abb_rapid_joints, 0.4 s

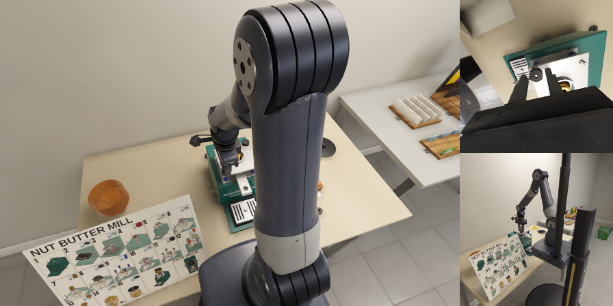R joints -3 29 109 0 42 92, 412 22 229, 0 0 -100, 100 2 0, 36. Torso joints 592. Base. Head -17 53. Camera 13 132 850, 58 -18 -80, -30 -96 0
MoveAbsJ [-3.5,28.5,109.3,0.1,42.2,92.4], vmax, fine, tool0;
g_MoveTo 36.5;
Set_torso [591.9];
Set_base [0.0,0.0,0.0];
Set_head [-17.2,52.6];

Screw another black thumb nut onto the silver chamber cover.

MoveAbsJ [5.3,21.6,112.6,0.0,45.8,76.5], vmax, fine, tool0;
